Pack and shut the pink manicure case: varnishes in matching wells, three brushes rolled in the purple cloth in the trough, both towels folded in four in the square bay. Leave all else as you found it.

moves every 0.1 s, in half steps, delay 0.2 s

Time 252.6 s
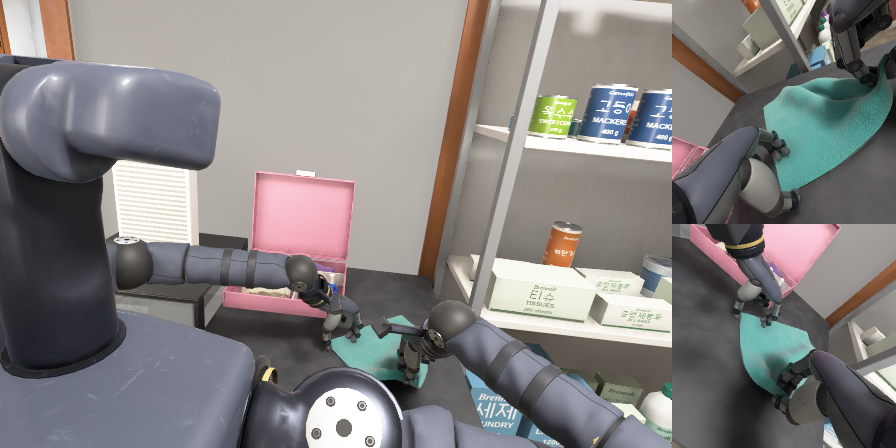C519 R547625395500600503498497600001t518540623i523556625m506554624r490543556l478541551e590582301 L515633429504600502420504441039t515480624i524426626m506427625r490460566l478461560e414581401

Lt501485496i499508498m500507498r500500497l501500498
Lt502479493i498512497m500510497l501499497
Lr500500497
Lt501489496i499508498m500507498r500500497l501500497
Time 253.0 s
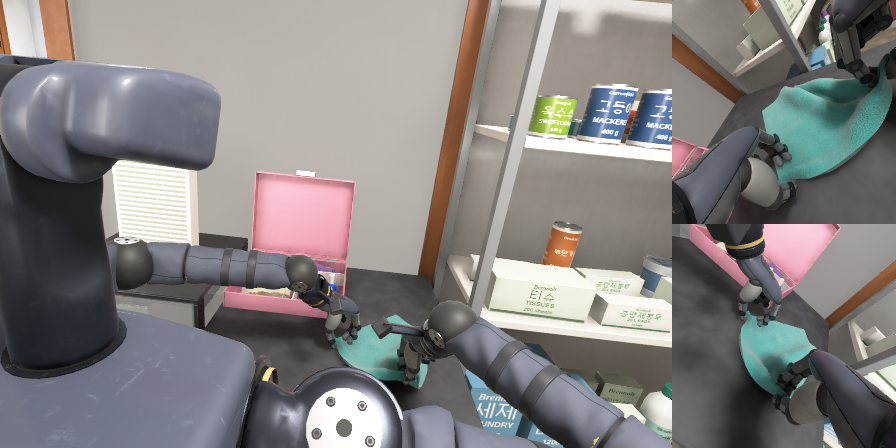C519 R547625395500600503498497600001t518540623i523556625m506554624r490543556l478541551e590582301 L516633429504600502420505441016t516466622i523435624m506435624r490460564l479461558e414581401

Lt500496499i500504499m500503499r500500497l500500498
Lt500500501i500503500m500501501r500500497l500500498
Lt499503502i500501501m500500501r500500497l500500498
Lt499504502m500500501l500499498
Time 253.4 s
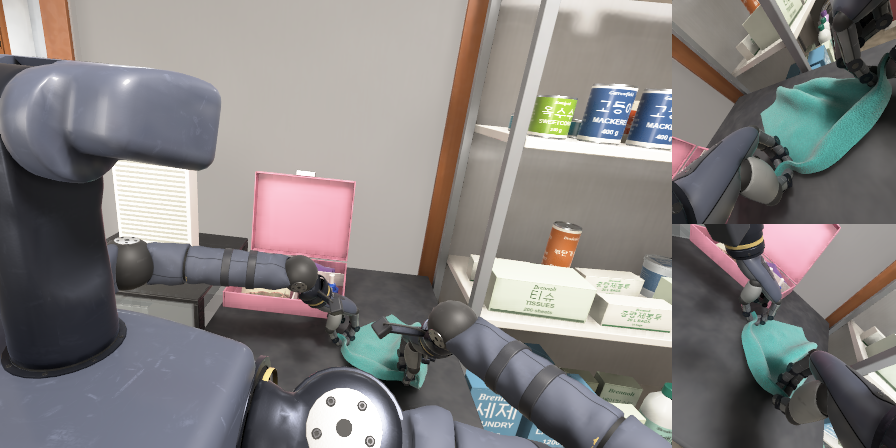C519 R547625395500600503498497600001t518540623i523557625m506554624r490543556l478541551e590582301 L515634429504600502420504441003t516459620i523440624m506441623r490460561l479460555e414581401

Lt499504502r499499498
Lr499498499
Lt500503501i501500500m500499501r500499501l500500501
Lr500500503l500500502
Ll500501503
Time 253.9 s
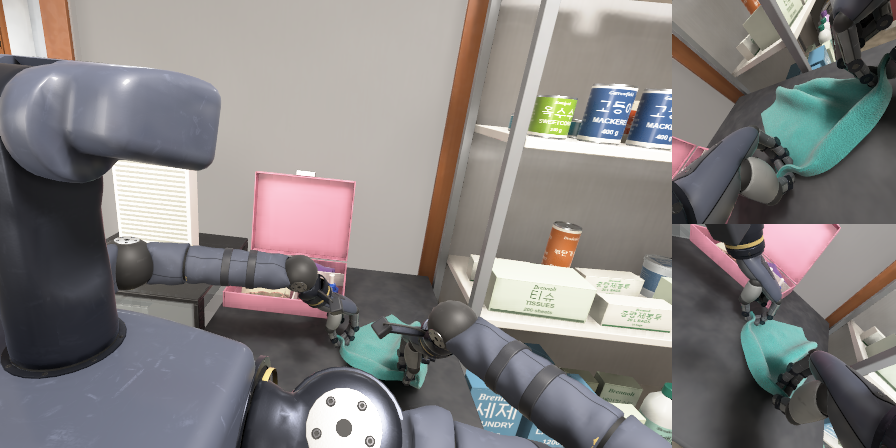C519 R547625395500600503498497600001t518540623i523556625m506554624r490543556l478541551e590582301 L515633429504600502420504440008t515464623i523441625m506441624r490458558l478459553e414581401

Lt500502501i500499501r500500503
Ll501501502
Lr500500502l501500502
Lm500499501r500501502
Ll500500501
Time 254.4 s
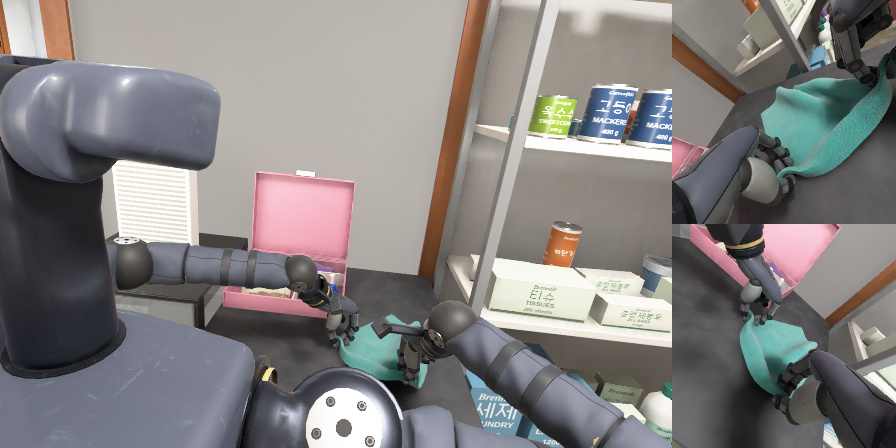C519 R547625395500600503498497600001t518540623i523556625m506554624r490543556l478541551e590582301 L515633429504600502420505441011t515467624i523441625m506441624r490459563l479460557e414581401

hold
Lr500500501l500500501
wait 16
Lt500495499i500502500m500501500
Lt501488496i499505498m500505498r500500498l500500499
Lt502481493i499509497m500508497r500500497l500500498
Lt502481492i499510496m500509496
Lt502483493i499509497r500500497l501499498
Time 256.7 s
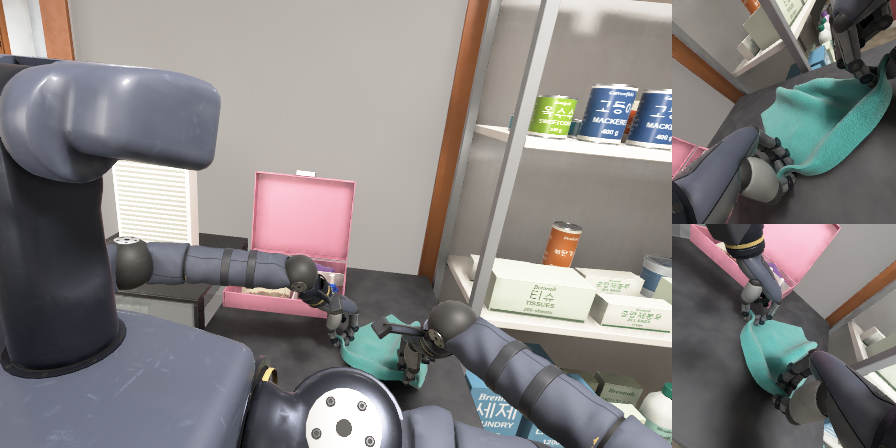C519 R547625395500600503498497600001t518540623i523557625m506554624r490543556l478541551e590582301 L515633429504600502420504441004t515462623i523443624m506443624r490460564l478460558e414581401

Lr500500497l501499498
Lm499508497l501499498
Lt502483493r500499497l500500498
Ll500500498
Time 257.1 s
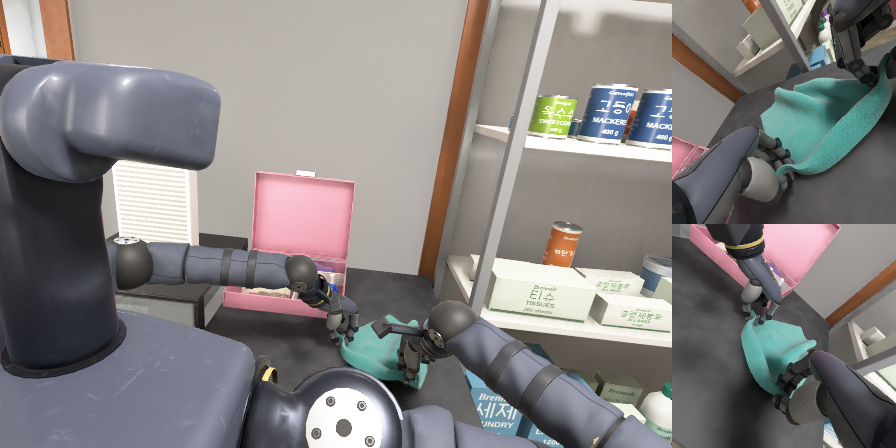C519 R547625395500600503498497600001t518540623i523557625m506554624r490543556l478541551e590582301 L515633429504600502420504440002t516461623i524444624m507443624r490460559l479459554e414581401

L499504498i498509497m499508497r500499498l500500498
Lr499499498l500499498
Lt502482493m499508496
Lm500508496r500499499
Lr500499499
R500498500 L497498500l500500499
R500490500 L498484501
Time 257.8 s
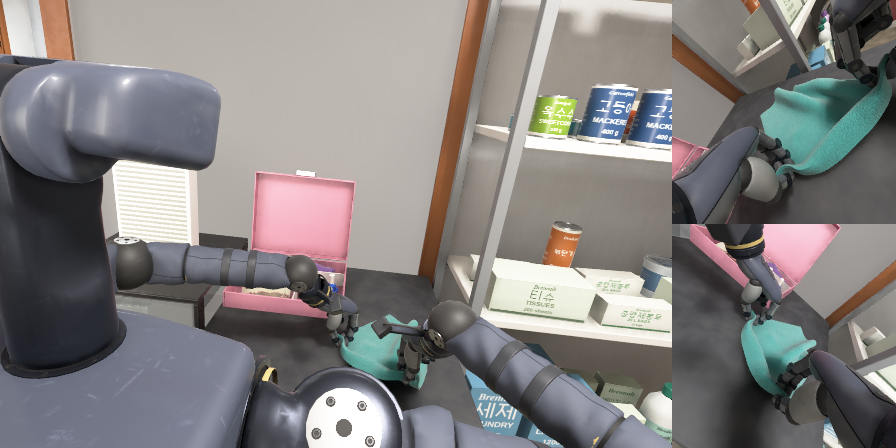C519 R547625395500600503498497600001t518540623i523557625m506554624r490543556l478541551e590582301 L515633429504600502420504440001t516461623i524444625m506444624r490458556l478458551e414581401

R500482503 L500470503
R500478503 L498460504i498509497
R500476503 L495456503500498500500
R497472507 L492452503500496500500m499509496
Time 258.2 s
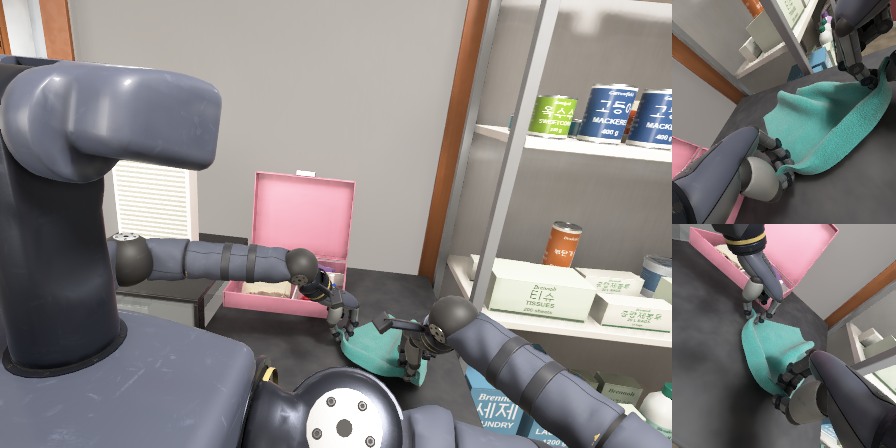C519 R547622396500600503498497600001t518540623i523557625m506554624r490543556l478541551e590582301 L515628429503600502420504441001t516461623i524445625m506444624r490457556l478458551e414578401

R496466508500498500500 L490450502500494500500
R495458511500496500500 L484448502498492501500i498509496
R493452515 L478442501498490501500t502481492e484462502
R492448516500496500500 L474442498500488500500e484458502
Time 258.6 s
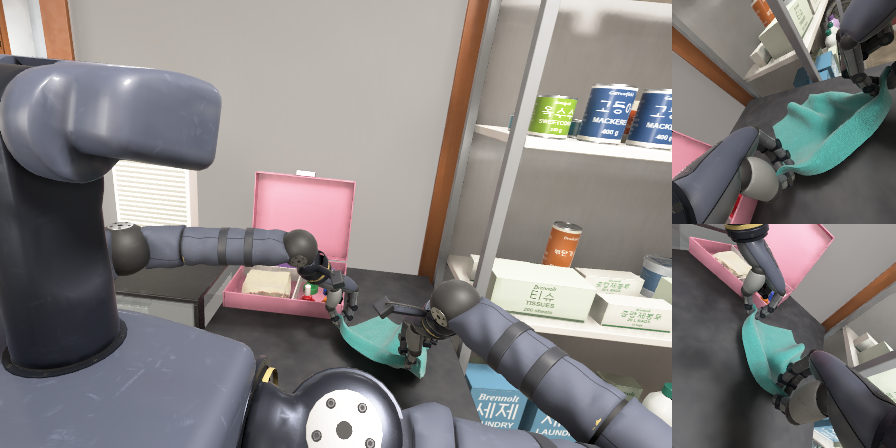C519 R546615397499600503497497600001t518540623i523557625m506554624r490543556l478541551e591580304 L513617430503600502422504437001t516461623i523445625m506444624r490457556l478458551e412573402

R492448516 L474442498500486500500e480460499
R492448516500496500500 L474442498498486501500
R492448516500496500500 L476442497501486502500
R488450514500496500500 L473446492501486502500
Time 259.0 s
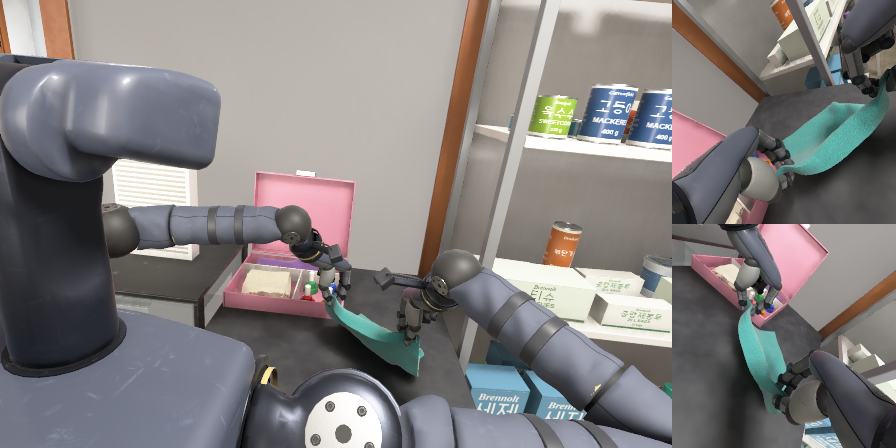C519 R545604401499600503494497600001t518540623i523557625m506554624r490543556l478541551e592575311 L507605430503600502429504430001t515461623i523445625m506444624r490457556l478458551e408564402

R484452512500496500500 L469448487500486500500
R479456508500494500500 L465452481498484501500
R477458506 L462458473498482501500
R475460506502496499500 L462460470500482500500
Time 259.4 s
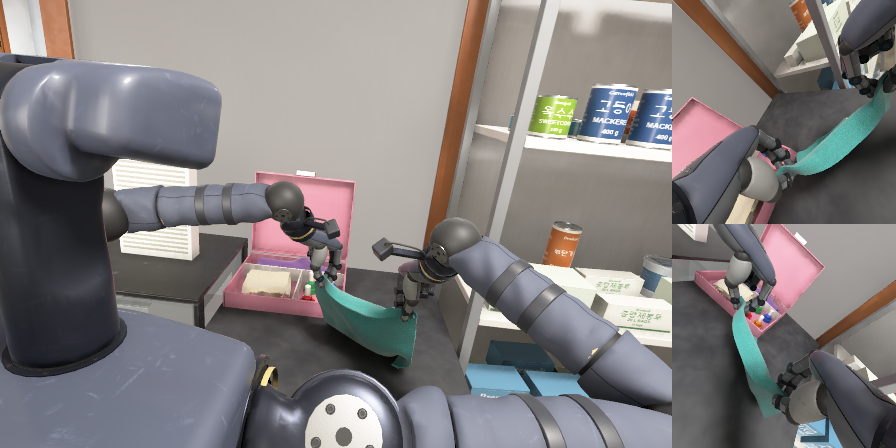C519 R541594403499600503491497600001t518540623i523557625m506554624r490543556l478541551e591570317 L501593427502600503437504422001t515461623i523445624m506444624r490457556l478458551e404557401

R475460506500494500500 L460460472500484500500e473464492
R475460506500494500500 L460460472498484501500
R475462506500494500500 L459460470498482501500
R475462506500494500500 L461462469500482500500
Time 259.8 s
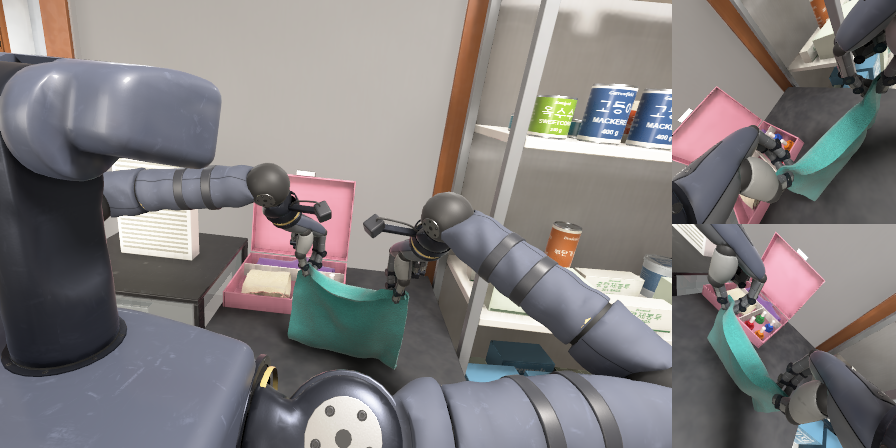C519 R536585405499600503487497599001t518540623i523557625m506554624r490543556l478541551e590564322 L492585421502600503448504415001t515461623i523445624m506444624r490457556l478458551e398550400

R475460506500494500500e491466521 L460462472500484500500
R473460504500496500500 L460460472498484501500
R473460504500496500500 L460460472498482501500
R476464505500494500500 L466464473500484503500
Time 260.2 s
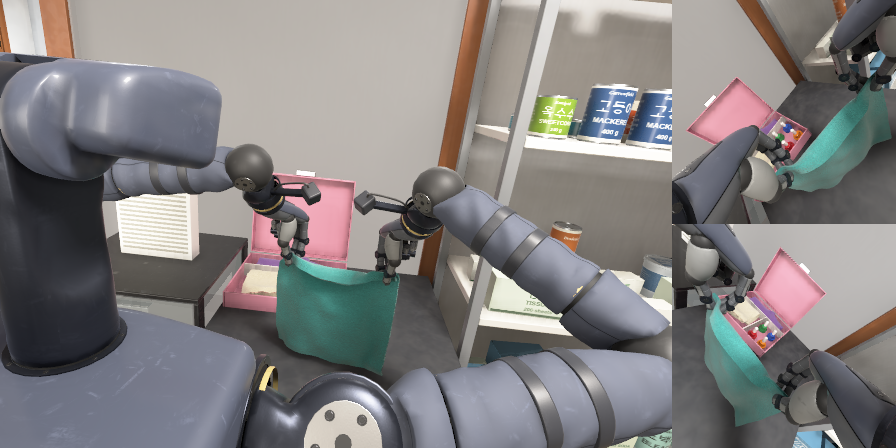C519 R530576406499600503483497599001t518540623i523557625m506554624r490543556l478541551e589557327 L484576415502600503459504409001t514461623i523445624m506444624r490457556l478458551e393544397

R482472505 L472472478501488502500
R492486503 L485486489500494500500
R497496500
L501500502498500501500
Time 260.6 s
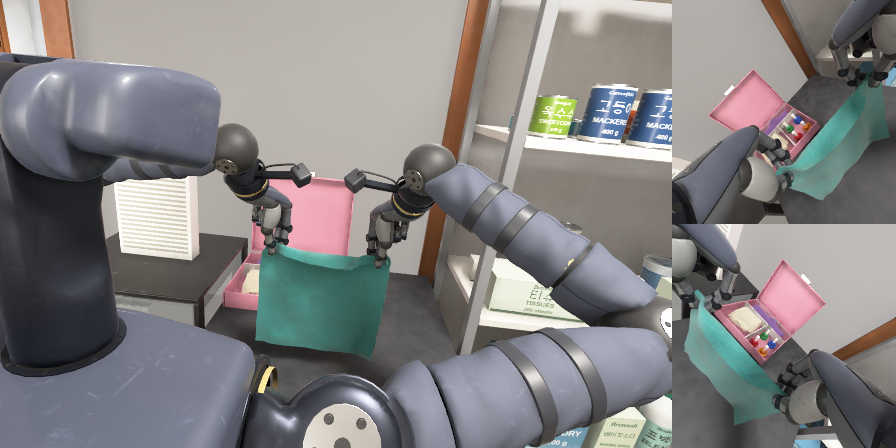C519 R527570407499600503481497598001t518540623i523557625m506554624r490543556l478541551e587553331 L478571410502600504468504405001t514461623i523445624m506444624r490457556l478458551e390540395

hold
hold
hold
hold
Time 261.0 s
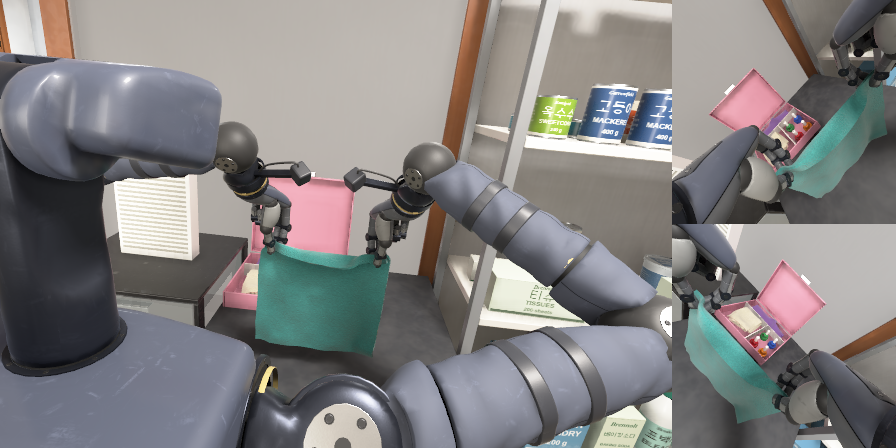C519 R527570407499600503481497598001t518540623i523557625m506554624r490543556l478541551e587553330 L478571410501600503468503405001t514461623i523445624m506444624r490457556l478458551e390540395

hold
hold
hold
hold
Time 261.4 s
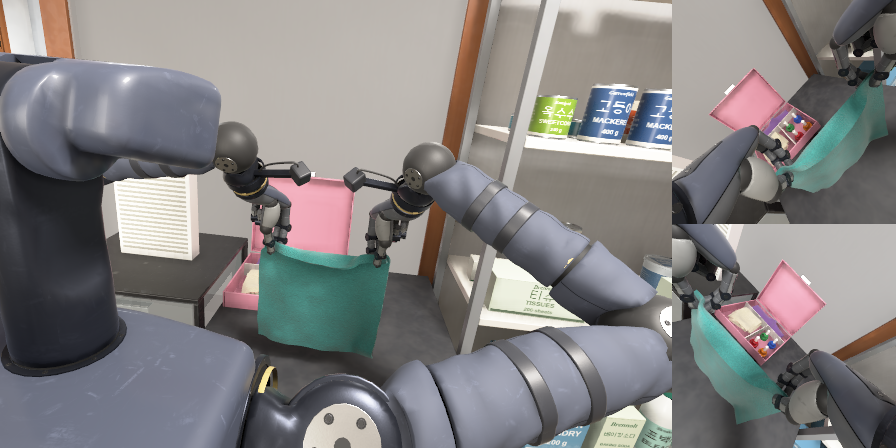C519 R527571407499600503481497598001t518540623i523557625m506554624r490543556l478541551e587553330 L478571410501600503468503405001t514461623i523445624m506444624r490457556l478458551e390540395

hold
hold
hold
hold
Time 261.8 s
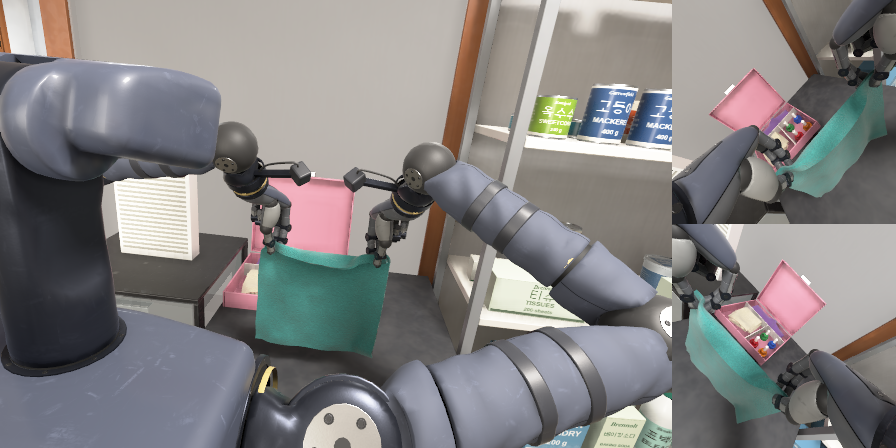C519 R527571407499600503481497598001t518540623i523557625m506554624r490543556l478541551e587553330 L478571410501600503468503405001t514461623i523445624m506444624r490457556l478458551e390540395

hold
hold
hold
hold
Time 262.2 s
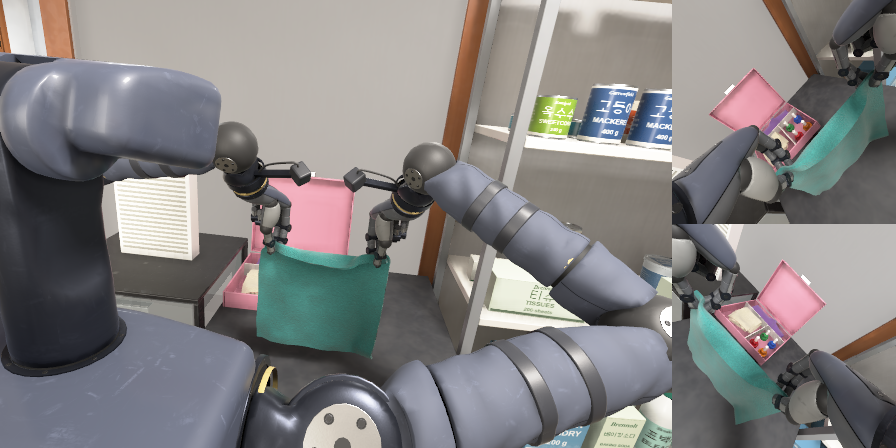C519 R527571407499600503481497598001t518540623i523557625m506554624r490543556l478541551e587553330 L478571410501600503468503405001t514461623i523445624m506444624r490457556l478458551e390540395

hold
hold
hold
hold
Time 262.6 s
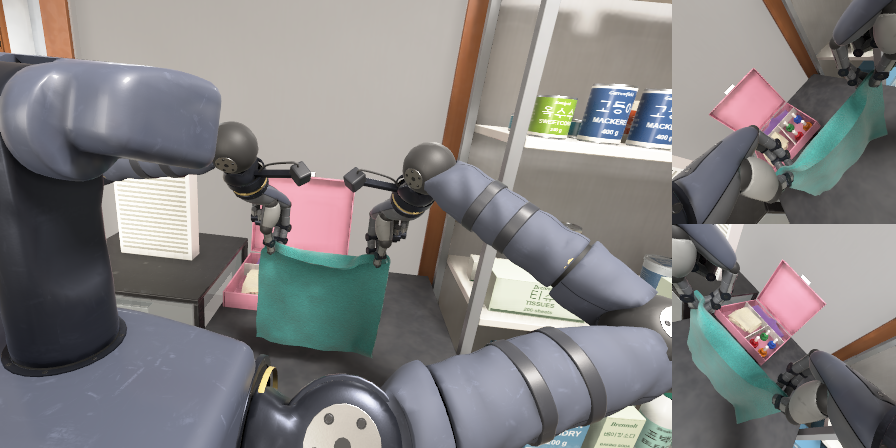C519 R527571407499600503481497598001t518540623i523557625m506554624r490543556l478541551e587553330 L478571410501600503468503405001t514461623i523445624m506444624r490457556l478458551e390540395

hold
R501500522 L499500520
R504502544 L502502540
R505504555 L502504555e500506503
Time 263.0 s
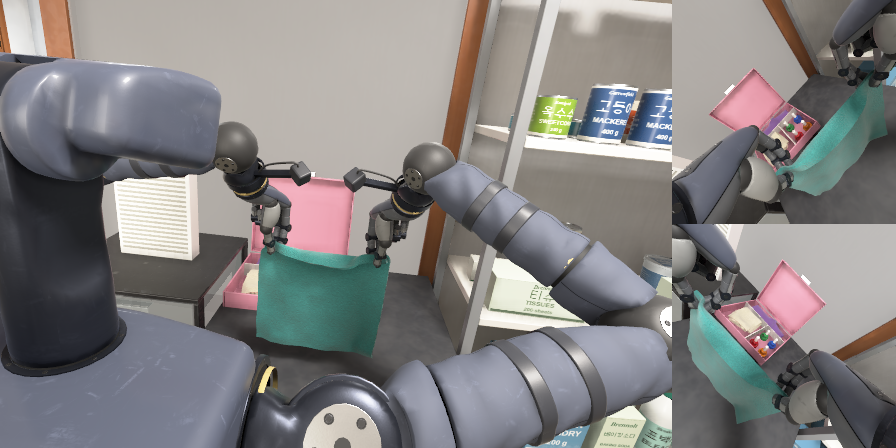C519 R527570408499600504481496598001t518540623i523557625m506554624r490543556l478541551e587553331 L478570411501600503468503405001t514461623i523445624m506444624r490457556l478458551e390540396

R504504558 L503504559
R505504555 L501502558
R505502555e485484528 L502502555
R505502555 L502502555
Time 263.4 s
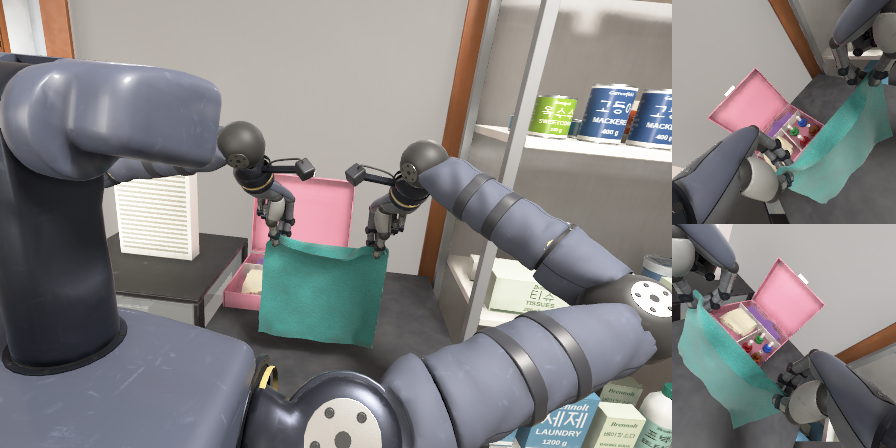C519 R528571420499600503481497598001t518540623i523557625m506554624r490543556l478541551e584550338 L479571424501600503468503405001t514461623i523445624m506444624r490457556l478458551e391542397

R505502555 L501504558
R505504555 L501504558
R505504555 L502504555
R503508549 L503508549
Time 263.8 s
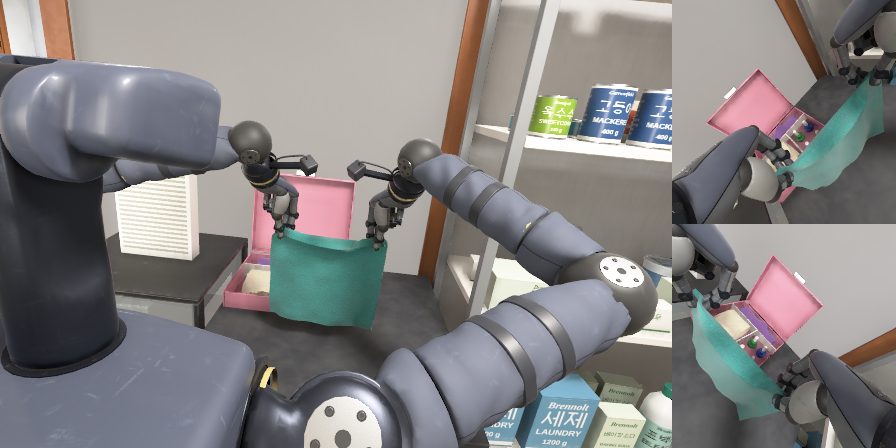C519 R529572433499600503481497598001t518540623i523557625m506554624r490543556l478541551e580547345 L479572436501600503468503405001t514461623i523445624m506444624r490457556l478458551e393545398

R503514542 L500514542
R504520529 L499520530e502508503
R503526518 L501526519
R502528510 L501528512
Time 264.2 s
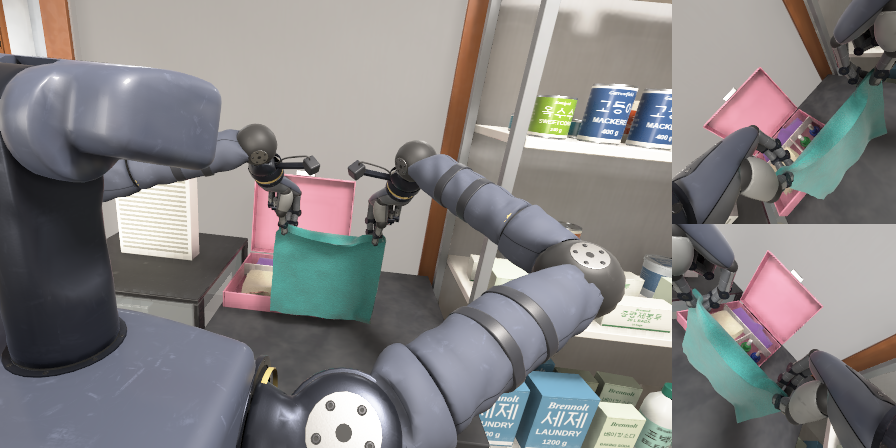C519 R529575442499600503481497598001t518540623i523557625m506554624r490543556l478541551e577547351 L480575445501600503468503405001t514461623i523445624m506444624r490457556l478458551e395548399

R500528507e501506502 L499528506
R500528500e504504495 L497528500
R499528491 L497528492
R500526483 L498528484
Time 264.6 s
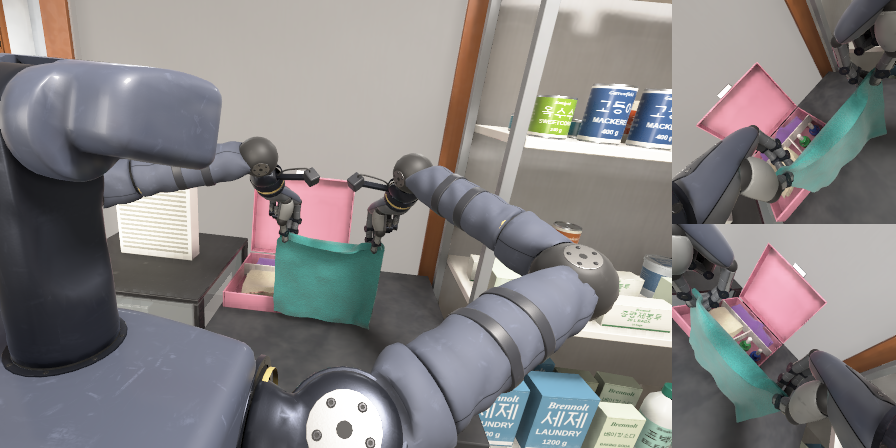C519 R529581444499600503481497598001t518540623i523557625m506554624r490543556l478541551e578549352 L480581447501600503468503405001t514461623i523445624m506444624r490457556l478458551e395551400

R500528476 L498526477
R498526470 L498526470
R498526470 L497526468
R497526468 L497526468
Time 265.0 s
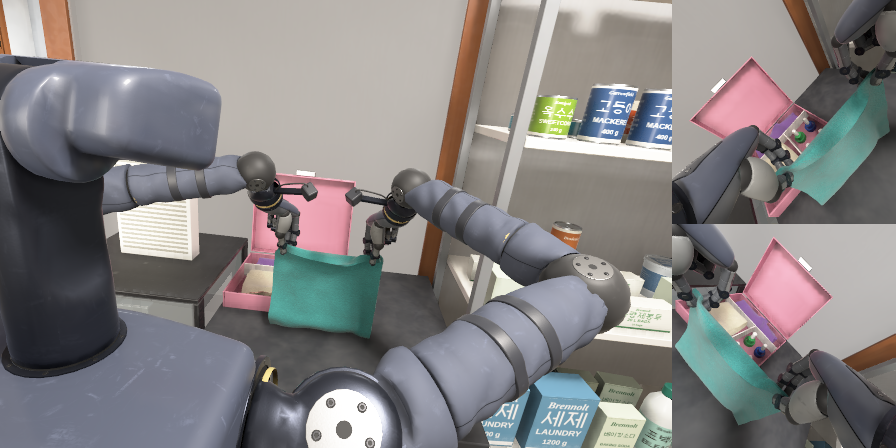C519 R529587439499600503481496598001t518540623i523557625m506554624r490543556l478541551e580552348 L480587442501600503468503405001t514461623i523445624m506444624r490457556l478458551e392553400

R499526467 L497526468
R499526467 L497526468e490502500
R499526467 L497526465
R497526465 L497526465
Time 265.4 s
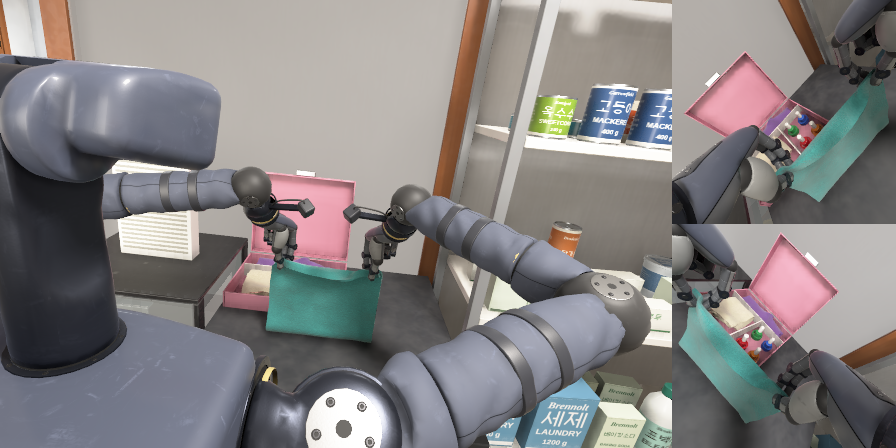C519 R529593432499600504481496598001t518540623i523557625m506554624r490543556l478541551e584555343 L479593435501600503468503405001t514461623i523445624m506444624r490457556l478458551e390555401

R497528465 L497528465
R497530465 L497530465
R499530464 L496530463
R499528464 L496528463
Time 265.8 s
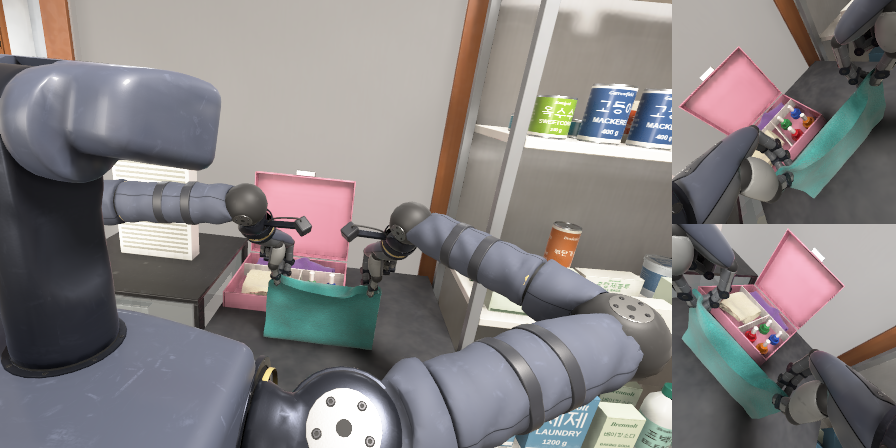C519 R528599424499600504481496598001t518540623i523557625m506554624r490543556l478541551e586559338 L479599428501600503468503405001t514461623i523445624m506444624r490457556l478458551e389557401

R497528465 L497528465
R497528465e509512474 L497528465
R497528465e509510471 L497530465
R497526465 L496528466
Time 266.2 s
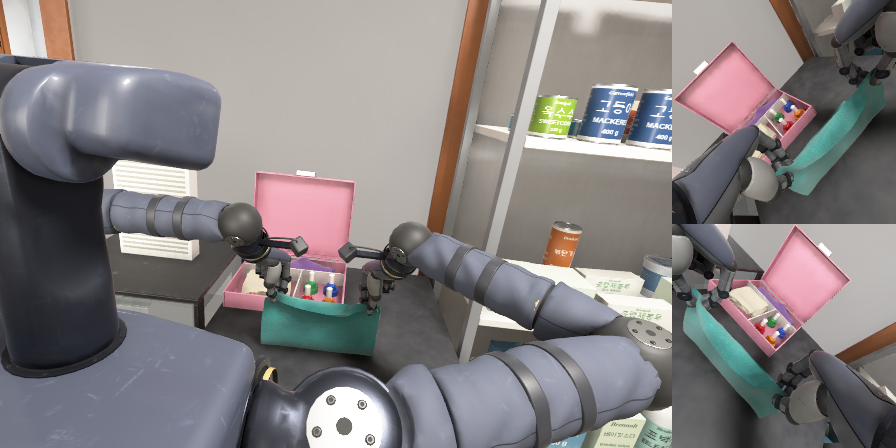C519 R528605417499600503481497598001t518540623i523557625m506554624r490543556l478541551e589563332 L478605420501600503468503405001t514461623i523445624m506444624r490457556l478458551e388560401

R497526468 L497526468
R499516481 L498514480
hold
R500500500 L498500501
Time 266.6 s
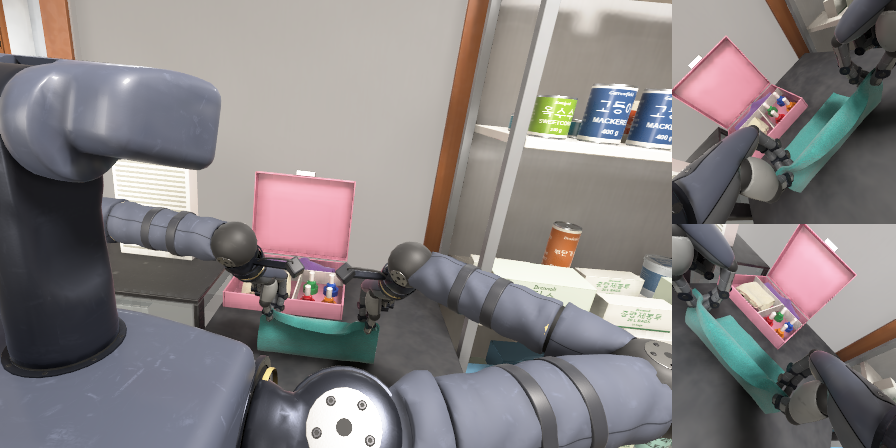C519 R527610410499600504481496598001t518540623i523557625m506554624r490543556l478541551e590566328 L478610414501600503468503405001t514461623i523445624m506444624r490457556l478458551e389562402

hold
hold
hold
R500506514494502499500 L499506513496498501500e500500500
R499512530490502497500 L498512528492496503500e503502500
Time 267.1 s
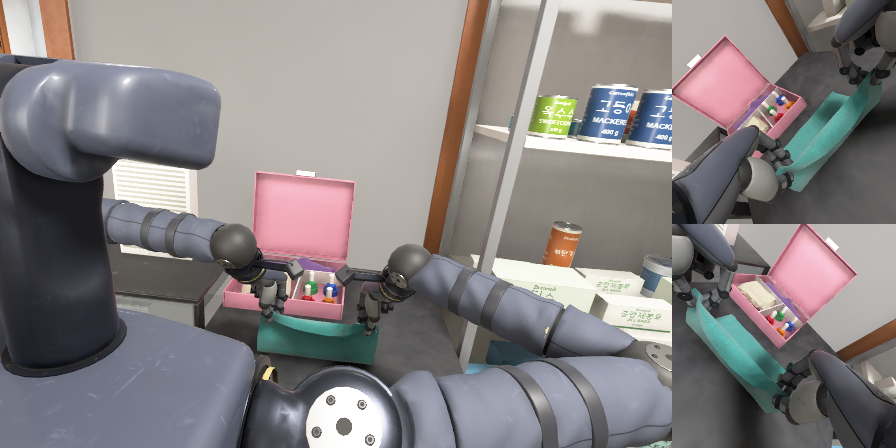C519 R527610410499600503481497598001t518540623i523557625m506554624r490543556l478541551e590566328 L478610414501600503468503405001t514461623i523445624m506444624r490457556l478458551e388562402

R499516540489502498500 L498516538488496504500e498506501
R499516540489504498500 L498518538488496504500
R501518536486504498500 L498518536488498504500
R501520533486502498500 L500520534486498505500
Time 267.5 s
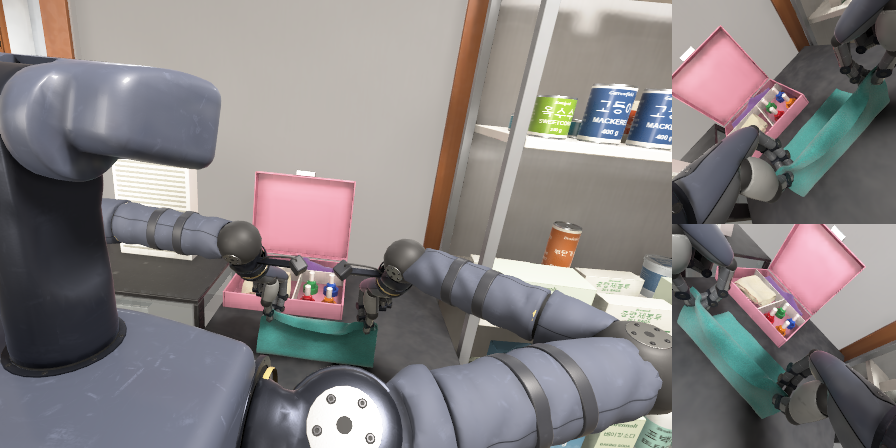C519 R527613417500600496482504598001t518540623i523557625m506554624r490543556l478541551e587562337 L477613420499600496470496405001t514461623i523445624m506444624r490457556l478458551e389563402

R501524533486500498500 L500524534486498505500
R503526535485500496500 L500526534485500503500
R501526533485500496500 L501526533485500503500
R502524530486500498500 L502526530486500505500
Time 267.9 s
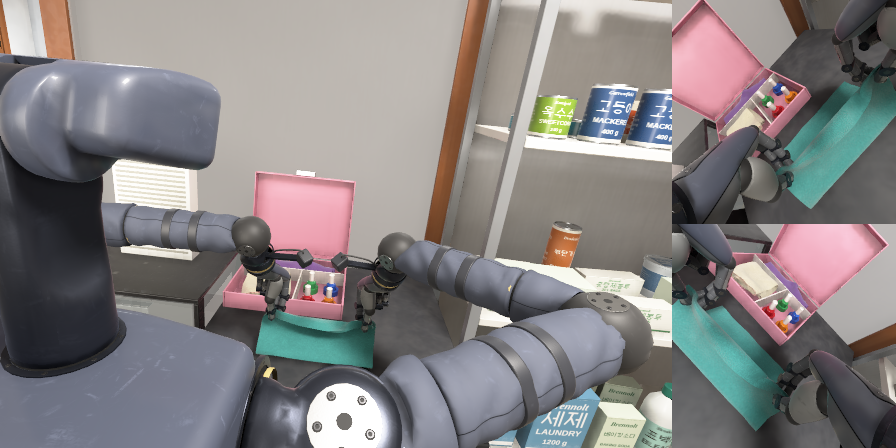C519 R527618424502599486484515598001t518540624i523556625m506554624r490543556l478541551e583559347 L477618427496599486472486405001t514461623i523445624m506444624r490457556l478458551e391567403

R504524527489500498500 L501524526488500504500
R503524522490500497500 L502524523490500502500
R501524519492500499500 L501524519492500503500
R502524516494500499500e486500522 L499524516494500502500
